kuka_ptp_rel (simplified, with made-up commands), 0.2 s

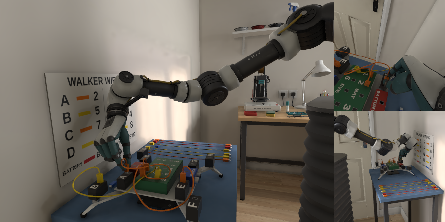R joints 33 48 61 82 -81 -36, 497 -484 103, -8 37 -93, 93 36 6, 0, tips 17 38 124, 16 55 125, 7 45 63, -10 43 56, -22 42 51. Torso joints 370. Base. Camera 764 -53 324, -70 -69 -16, -70 71 -4

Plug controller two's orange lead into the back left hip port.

PTP_REL {A1 0.25, A2 -0.05, A3 -1.10, A4 0.77, A5 0.07, A6 -1.68}
